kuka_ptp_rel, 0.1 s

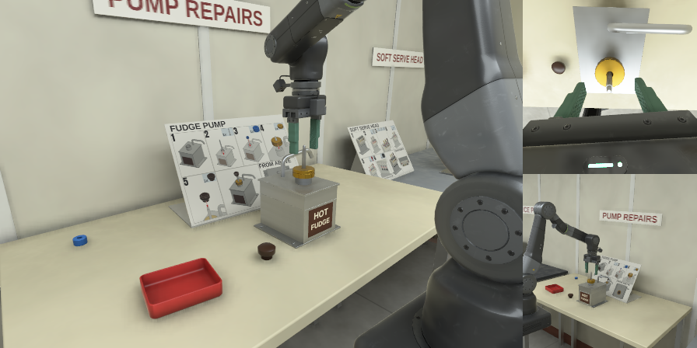R joints 3 26 86 0 68 165, 512 -88 223, 0 0 -100, 21 -98 -1, 70. Torso joints 501. Base. Camera -54 421 373, 80 -54 -28, -56 -83 -1

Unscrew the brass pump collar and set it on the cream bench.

PTP_REL {A1 0.00, A2 1.10, A3 1.14, A4 0.00, A5 -2.24, A6 0.00}
